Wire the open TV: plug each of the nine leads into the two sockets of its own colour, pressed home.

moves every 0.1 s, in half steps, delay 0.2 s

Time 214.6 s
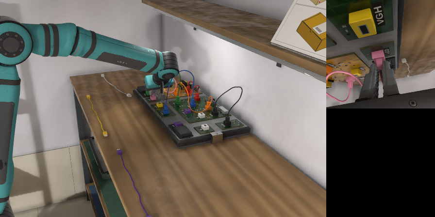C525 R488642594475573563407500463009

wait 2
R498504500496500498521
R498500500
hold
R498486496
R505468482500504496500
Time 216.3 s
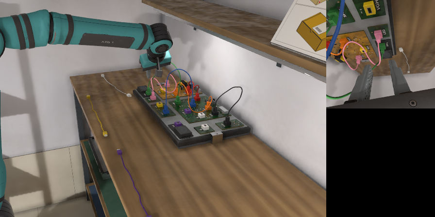C525 R485615584489581558408514463030

R398504605443472473500
R406514607442476469500
R414526608442480467500
R426546608442484463500
R438564605444488463500
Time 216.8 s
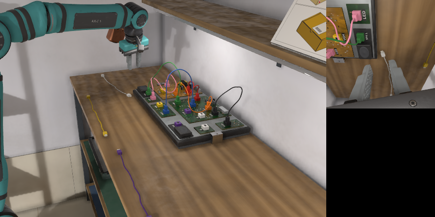C525 R463616606498598518420510440030

R453584594448492463500
R466596582452494467500
R479598565457496472500
R489594550465498478500
R499582528473498485500
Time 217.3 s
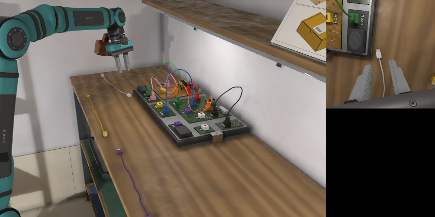C525 R455630623519597486426505433030

R503566510480500491500
R504542500
R502522498
hold
hold
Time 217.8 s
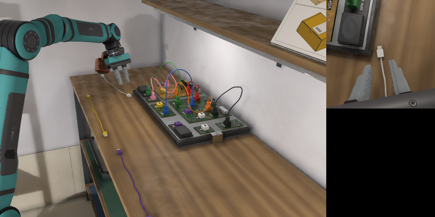C525 R454645628528591470426500432030

hold
hold
hold
R502496496
hold
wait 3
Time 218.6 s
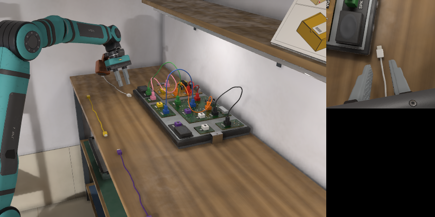C525 R455645628528591470426500432030

R507506490513506511500
R513514483525510521500
R517524479536516530500
R515528483538516532500
R511538489529512526500
R506540492
